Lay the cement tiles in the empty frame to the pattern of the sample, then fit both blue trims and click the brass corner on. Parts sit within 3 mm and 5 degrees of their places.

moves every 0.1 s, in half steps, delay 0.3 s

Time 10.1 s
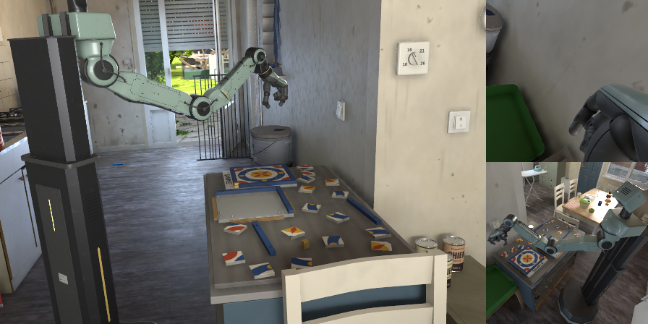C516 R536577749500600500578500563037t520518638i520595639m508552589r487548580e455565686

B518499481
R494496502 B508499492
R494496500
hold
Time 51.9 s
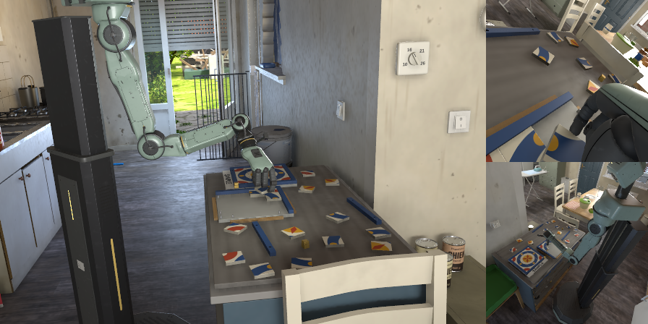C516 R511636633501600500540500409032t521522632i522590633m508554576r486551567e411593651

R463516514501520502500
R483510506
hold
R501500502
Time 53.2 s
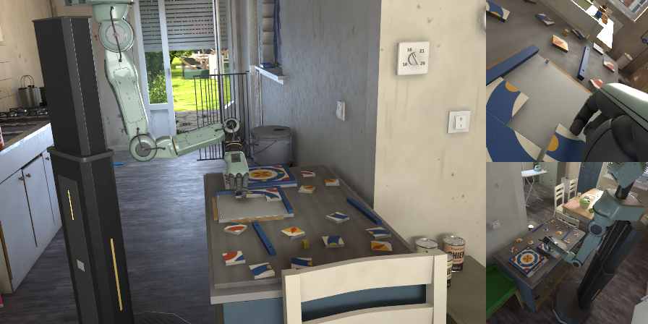C516 R493644639499600502510502401032t521522632i522590633m508555576r486551567e402595652

R504500501t500503500i500497500
R503496501t501500500i500500501
R500494500t500500501i500501501
R500492500t499499502i500501502
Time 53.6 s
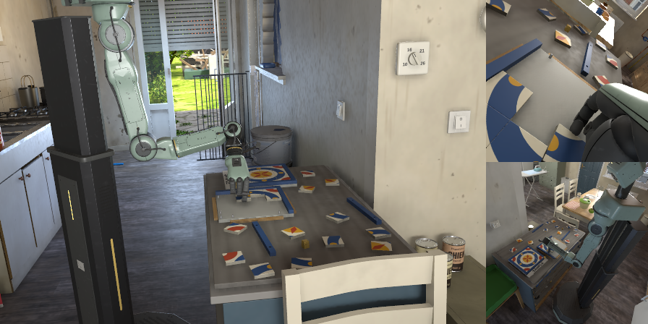C516 R494647639499600503510503401032t521521632i522590633m508555576r486551567e402595652

R497490499509500501500t497500502i499501503
R496486495524498503500t499498504i499502504m500500501r500499501
R495488497528498502500i499502503m500499506r500498505
R497490505521498502500t501498502m500498509r501497507
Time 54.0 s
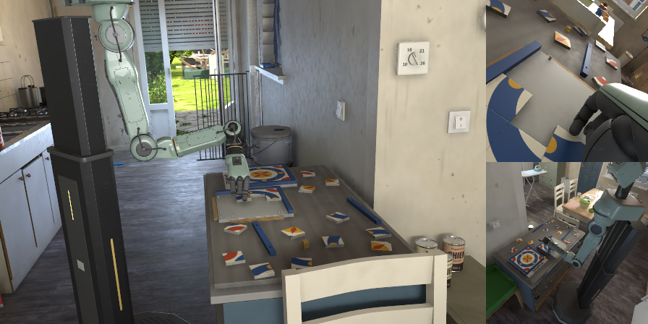C516 R494645640499600503510503401034t520520634i521592635m508554576r486551567e403595652

R497494518513500502500t501499501m500498509r501498508
R497498530m500499506r500500506
R498500539m500500503
R497500537
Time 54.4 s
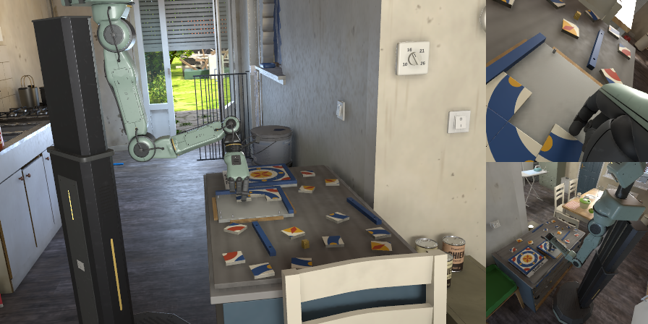C516 R493643641498598521511521403036t520518637i520595638m508553583r487548573e402595651

R497500528
R497500518
R501500508
hold
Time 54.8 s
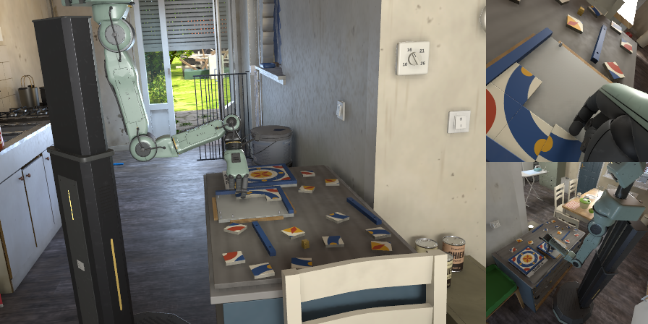C516 R492643648498598521510522403037t520518637i520595638m508552587r486549577e403595652

hold
Ri500499501
hold
R500494500
R501482496i500498500
R503474489496498499500
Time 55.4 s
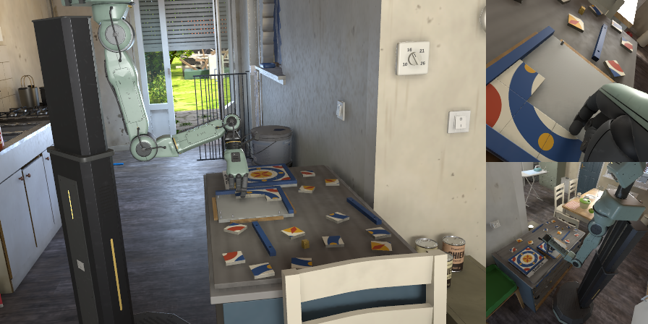C516 R492643650498598522510522403037t520518637i520596639m508552587r486549578e403595652

R507472483487498500500m500500501r500500501
R518480465482494497500i500500499r500500502
R532490442480490498500m500500502
R541498419480488498500i500501500
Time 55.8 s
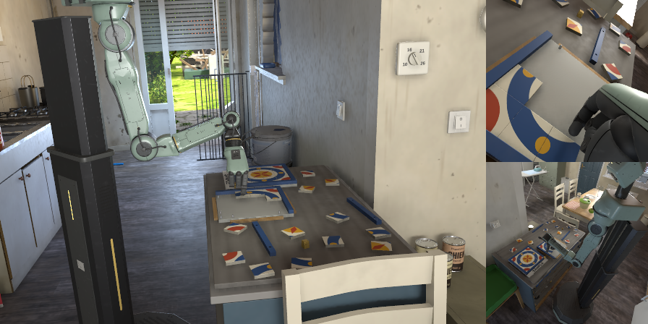C516 R493639649498598520511521403036t520518637i520594639m508552587r486549578e403595652

R549500404482486495500
R550500396486486494500
R552500393491484497500
R553500391496484499500
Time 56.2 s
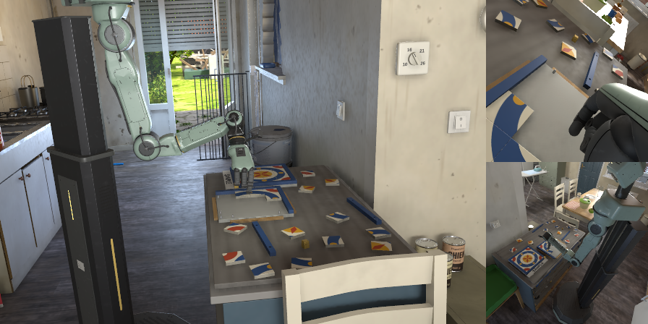C516 R499637636498600507518507402037t520518637i520594638m508552589r486549579e407594652

R555500390499484498500
R555498390499484498500
R553498391497484497500
R553500391499484496500
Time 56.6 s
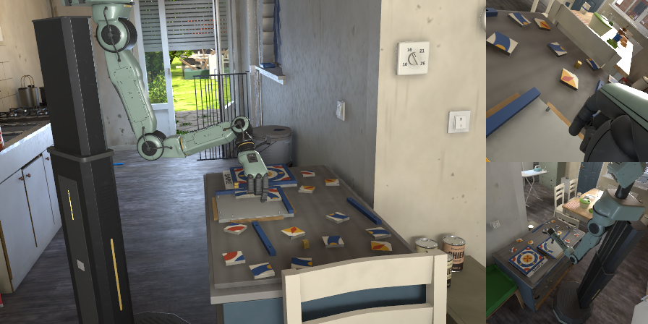C516 R510637613499600501529501404037t520518637i520595639m508552590r486549579e413593648

R553500391499484498500
R550504396497486499500
R543514406497488499500
R536520428499490496500
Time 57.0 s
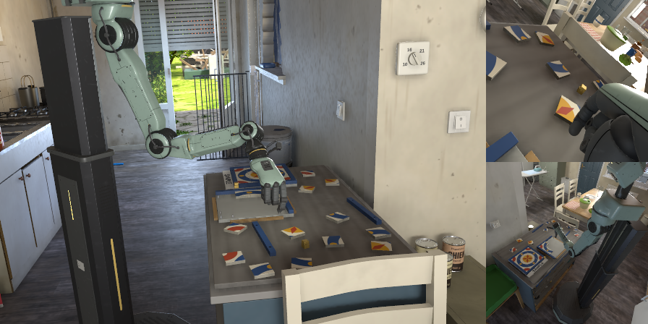C516 R522637589499600501541501409037t520518637i520595639m508552590r486549579e424589639

R523518453499494496500
R511512475
R504504492499498498500
hold
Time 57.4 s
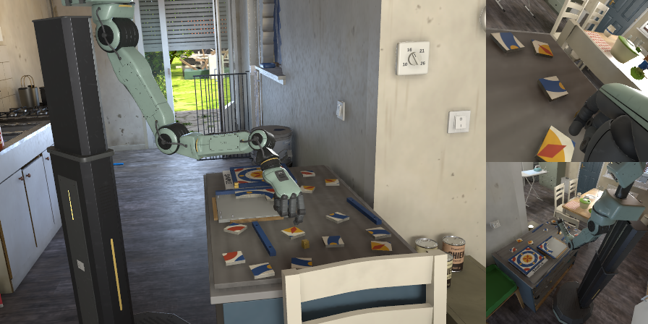C516 R532640569499600501550501413037t520518637i520595639m508552590r486549579e435583629

R500500500
hold
R500510500
R500530500497502499500
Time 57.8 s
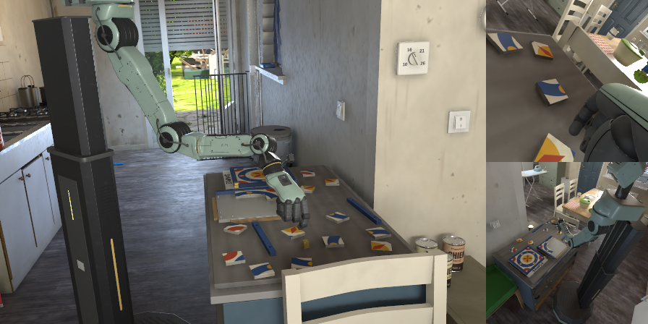C516 R533641566500600500551500414037t520518637i520595639m508552590r486549579e436582627

R500538500
R500532500
R500522500t501503494i501497494
R500516500t502507491i502493491
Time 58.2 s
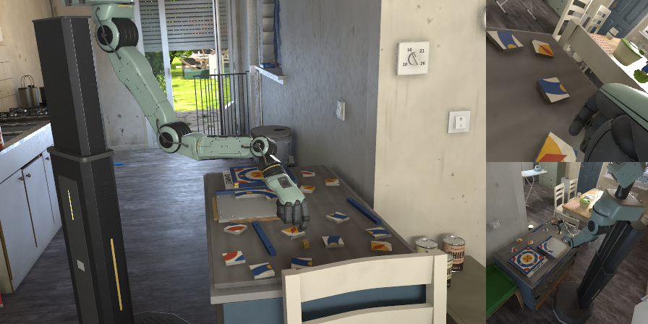C516 R533644566500600500551500414037t520518637i520595639m508552590r486549579e437582627

R500514500t502509493i502491493
R500508500t500500502i500499501
R500506500t499501503i500497502m500500498r500500499
Rt499504502i501494501m500500496r500500496
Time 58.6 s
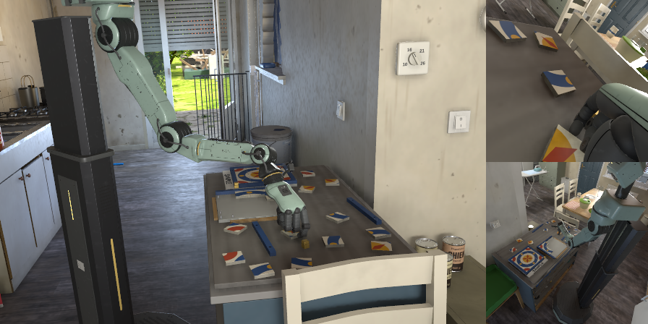C516 R533650566500600499550499414032t521521632i521592633m508552590r486549579e437581627

Rt499506500i501492499
Ri501492497m500500496r500500496
Rt500507498m500500496r500500497
Ri501493498m500500496r500500497
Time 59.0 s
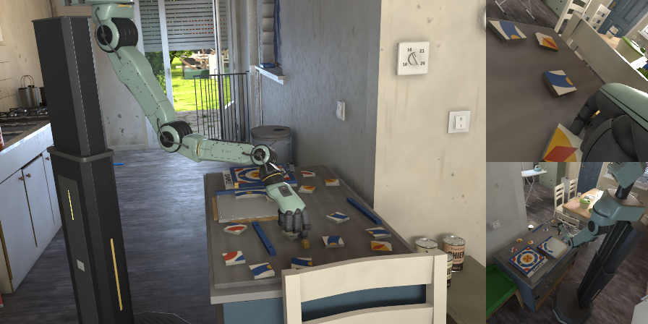C516 R534650566501600499550499414031t522522633i521591634m508552587r486549577e437581627

R496508501t500507499m500500496r500501497
R496498501
R496482501m500500496r500501497
R497464505500496500500
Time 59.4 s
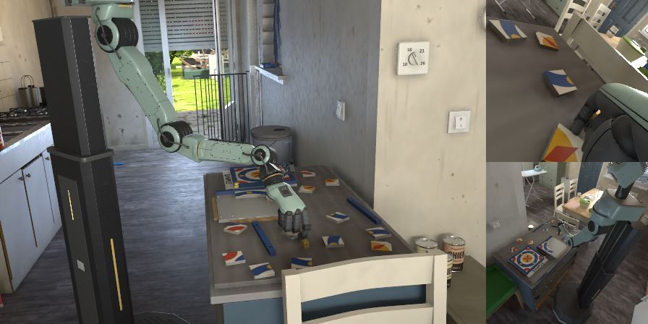C516 R534650566500600499550499414031t521522631i521591633m508552582r486549573e438581627

R497450509500488500500m500501497r500501497
R493450517500478500500
R488454529501464502500
R484468541501450502500
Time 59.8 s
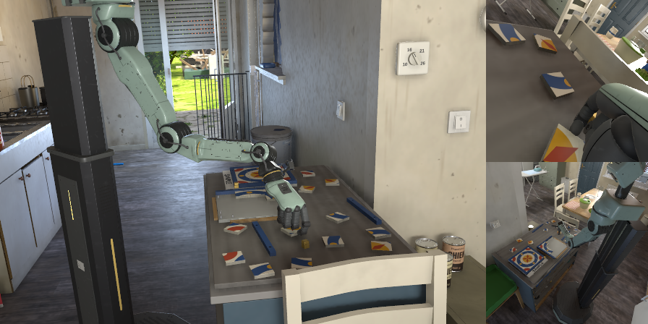C516 R533646566500600499551499414031t521522632i521591633m508553578r486550570e436582628

R482484548503440501500
R479498551503436501500
R479500553502436499500
R479502553502436499500
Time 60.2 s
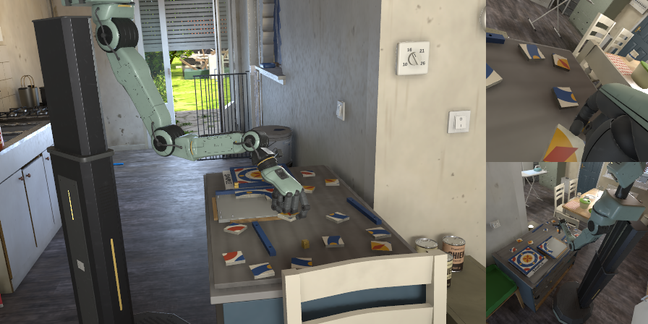C516 R531637572500600499572499431031t521522632i521591633m508553576r486551568e429585630

R479500553502434499500
R479500553502434499500
R479500553503434501500
R479500553503436501500
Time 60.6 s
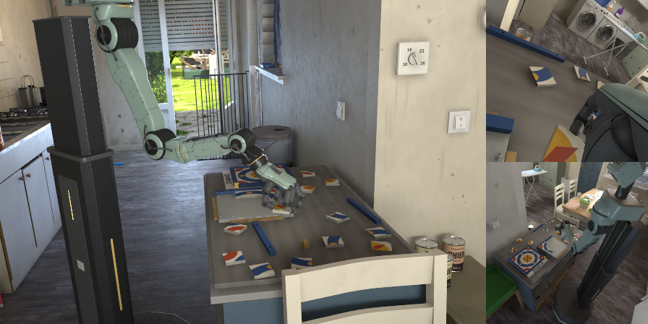C516 R526636584500600499596500472031t521522632i521591633m508553576r486551568e422588631

R481500552503436501500
R481502552503434501500
R479500553503434501500
R479500553503434501500
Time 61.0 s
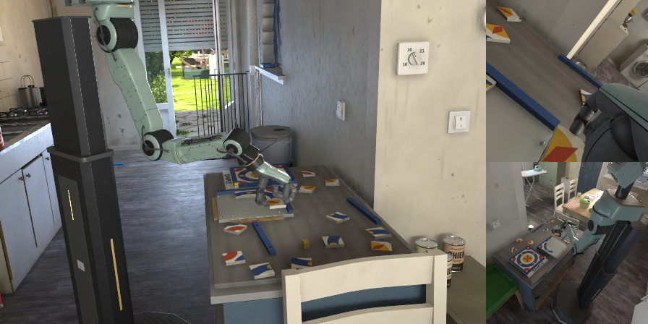C516 R522636596500600499598500521031t521522632i521591633m508553576r486551568e421589630

R480500555503434501500
R480500555501436502500
R480500555501436502500
R479500553503434501500
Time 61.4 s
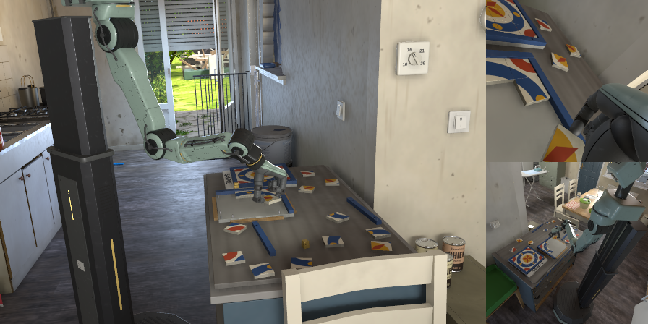C516 R517636607500600499576500565031t521522632i521591633m508553576r486551568e424587629

R479500553503434501500
R480504550501438502500
R483512545501446504500
R486518536501458504500
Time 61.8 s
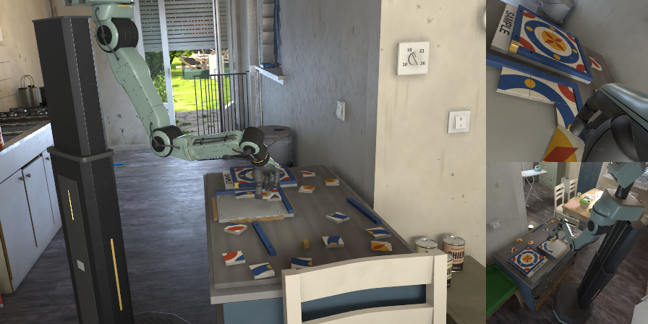C516 R513636619501600499536500593031t521522632i521591633m508553576r486551568e430585629

R491518524501472502500
R494512513500484500500
hold
R500500500
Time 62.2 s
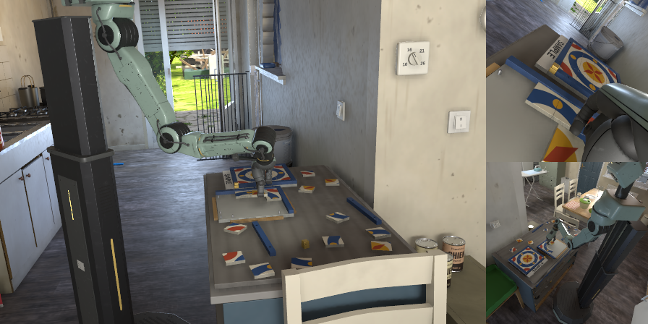C516 R509639629500600500496500600031t521522632i521591633m508553576r486551568e436583631

hold
hold
R500516500503502501500
R500530500504504501500
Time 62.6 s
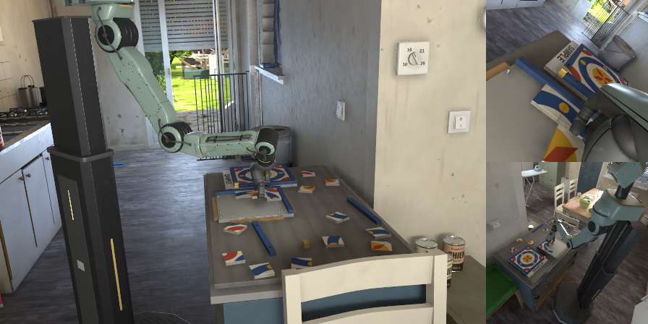C516 R508641630500600500489500599031t521522632i521591633m508553576r486551568e437582632

R499528498504504501500
R502518499
R504510501
R504504501t501505499i500495499r500501500
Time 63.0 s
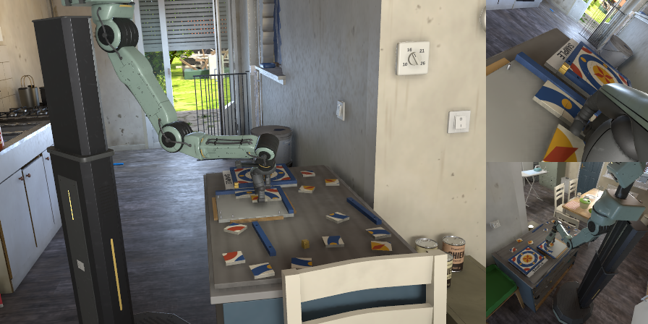C516 R508645630500600502490498600031t521522632i521591633m508553576r486551568e437582631

R504498501t500502500i500498500r500501500
R503496501t500500501i500500501r500499500
R500492500t499499502i500501502r500499500
R498492501502500499500t498500502i500501502
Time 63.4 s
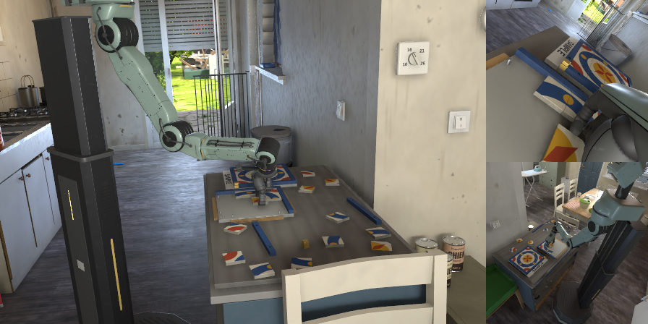C516 R509647630500600503491497600032t521522632i521591633m508553576r486551568e438581630

R496492499511498501500t498499503i499501503
R493490498520498502500t499499503i499502504
R496492499520498502500t500498503
R497496505513498502500m500499506r500499505
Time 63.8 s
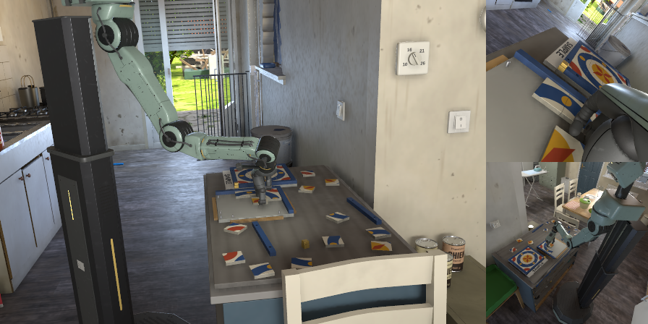C516 R509645630500600504491496599034t520520634i521592635m508553576r486551568e438582630

R499498517m500500507r500499506
R497500528t500499500m500499507r500499506
R495500531
R498500526
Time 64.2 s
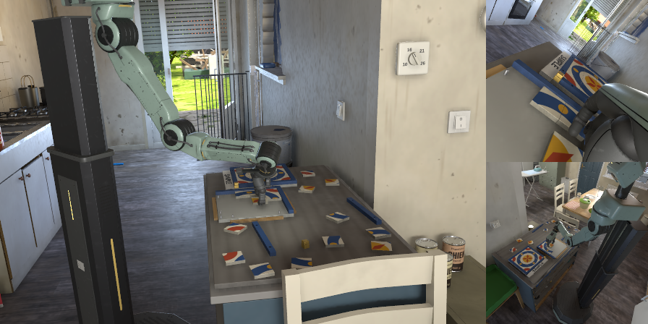C516 R508644631498599516489484598036t519518638i520594639m508553580r486550571e440580627

R499500517
R499500509
R499500504t500501500
hold
